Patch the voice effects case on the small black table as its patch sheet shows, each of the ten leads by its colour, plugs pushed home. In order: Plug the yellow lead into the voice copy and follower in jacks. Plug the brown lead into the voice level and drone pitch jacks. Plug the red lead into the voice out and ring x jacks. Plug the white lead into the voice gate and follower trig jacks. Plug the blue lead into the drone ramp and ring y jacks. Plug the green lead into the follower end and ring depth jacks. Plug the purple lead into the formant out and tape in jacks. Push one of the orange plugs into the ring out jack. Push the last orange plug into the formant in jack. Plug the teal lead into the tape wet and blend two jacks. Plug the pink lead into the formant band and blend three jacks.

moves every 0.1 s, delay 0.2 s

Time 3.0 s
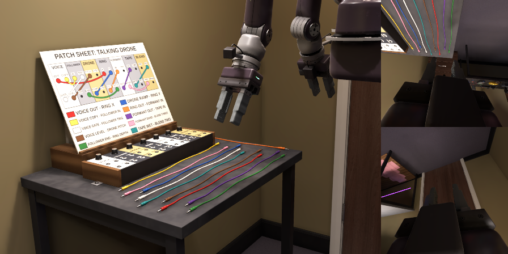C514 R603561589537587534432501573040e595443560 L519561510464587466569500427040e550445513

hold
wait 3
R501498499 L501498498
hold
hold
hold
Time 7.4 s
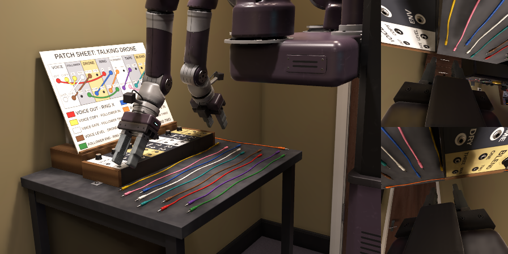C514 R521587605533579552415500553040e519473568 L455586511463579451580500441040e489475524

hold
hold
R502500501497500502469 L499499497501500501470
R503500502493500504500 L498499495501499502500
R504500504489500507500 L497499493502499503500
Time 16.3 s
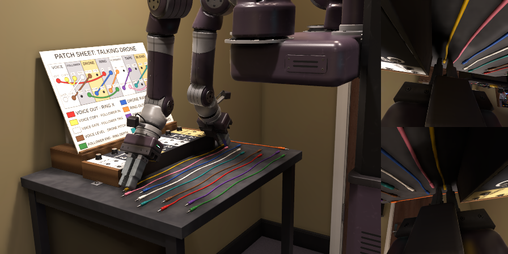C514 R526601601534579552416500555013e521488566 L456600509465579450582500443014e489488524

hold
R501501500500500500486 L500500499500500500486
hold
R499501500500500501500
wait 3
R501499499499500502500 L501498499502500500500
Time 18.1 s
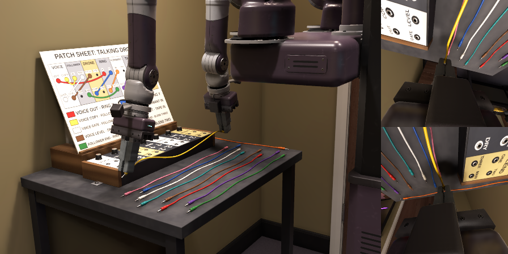C514 R526587594512597520417499556006e530463575 L457586503483597485583506445006e479463504

R492489483485501509500 L496489492516499492500
R492490482487502511500 L496490492516497494500
R492492482488504512500 L497491492516495495500
R491493482489506513500 L498493493517494496500
R491495482491507514500 L498494494517492498500
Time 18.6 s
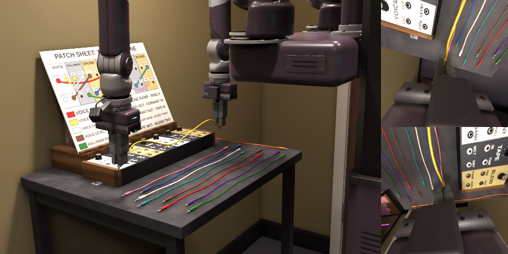C514 R520581585494600495419498559006e531454583 L455580499497599514586509450006e469455487

R491496484492509515500 L498495495516490499500
R492496486493510514500 L498496496515490499500
R492497487494511514500 L498496498515489499500
R492498487495512513500 L498497498514488499500
R492498488495513513500 L499497499513487500500
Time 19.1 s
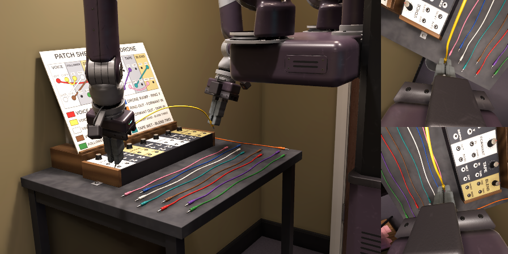C514 R515579576467593485433487573006e535456585 L453578496496591542594518471006e466458471

R492497489495514512500 L500498499513486499500
R493498490495514512500 L500498500513486498500
R492499490495514511500 L500498501513486498500
R492499490494514511500 L500499502512486498500
R493499490494514510500 L500499503511486497500
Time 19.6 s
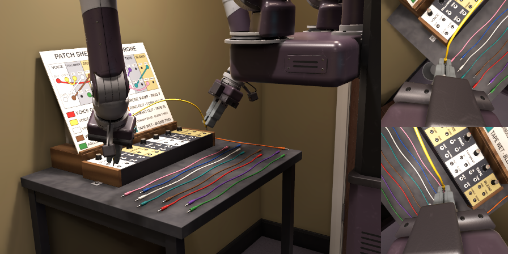C514 R510578570444582489457482589006e533462584 L452577496485578561598519501006e465463461

R492499490494514510500 L502499504512486496500
R492499490493514510500 L502498506512487495500
R493499491492514510500 L503499510511488495500
R492499491491513509500 L504499516510490495500
R489500488492511508500 L506499524507493496500
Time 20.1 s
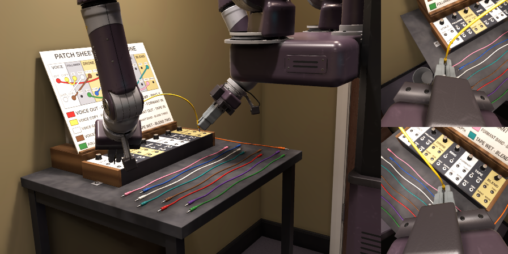C514 R505578565428570497486489598006e529472579 L453577499474566571596507528006e465471458

R487500485493510507500 L505499531504496498500
R487499483495507505500 L500500537502498499500
R488499482496504503500 L495499539
R490499485 L491499539
R494499491500500501500 L488499538
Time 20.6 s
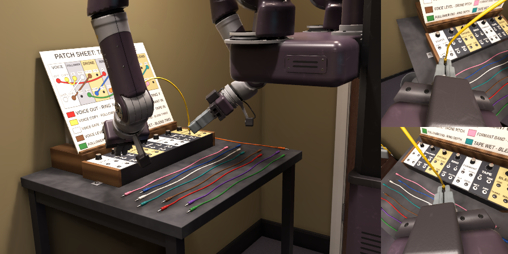C514 R498578557421562502502500600006e521478564 L453577517472561574593500536006e465473475

R498499496 L489501533
L491503526
Re505498499 L495505516e500503510
L498506507
L500504502
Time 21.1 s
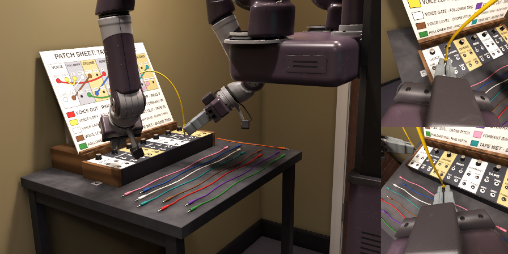C514 R496578555421561502502500600006e521477560 L447579533472561574593500536006e467475489

L500502500
L501501500
hold
hold
hold
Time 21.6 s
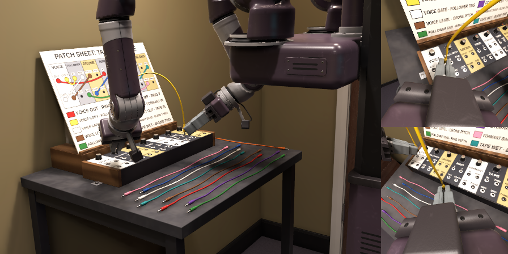C514 R496578555421561502502500600006e521477560 L447581534472561574593500536006e467477489

hold
L501506500500500501500
L502511500
L502510500500500501500
L501506500
L501504500
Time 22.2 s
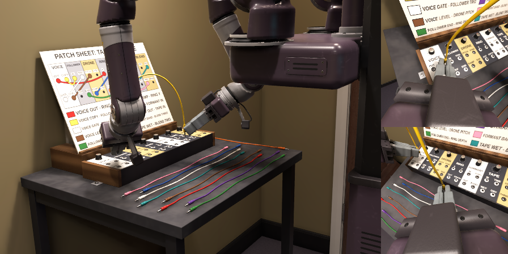C514 R496578555421561502502500600006e521477560 L447584534471561574593501536006e467481490

L501503500
L502502500
L502501501499500500500
L501501502
L500501502
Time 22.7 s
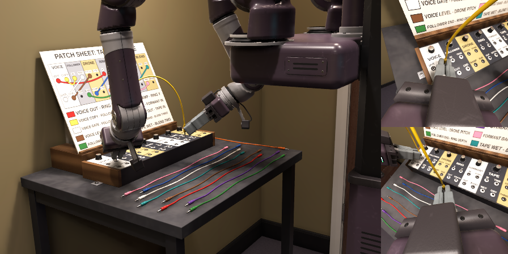C514 R496578555421561502502500600006e521477560 L447586534471560574593501536006e467482490

L499501501
L499501499
L500501497
L502499497
L504499497
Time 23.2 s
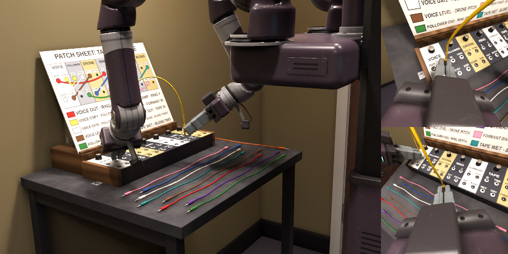C514 R496578555421561502502500600006e521477560 L447586534472561574594501535006e466483490

L505499499
L504500501
L503500502
L502501501
L501502500
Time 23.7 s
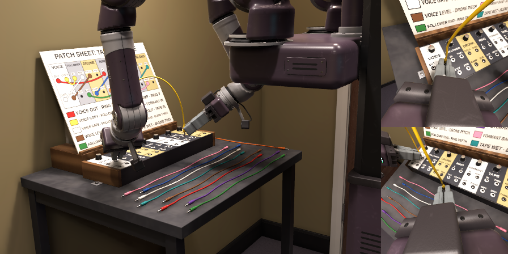C514 R496578555421561502502500600006e521477560 L447586534470561574593502536006e467482490

hold
hold
hold
hold
L502501500498500499500
L501501500495500498500
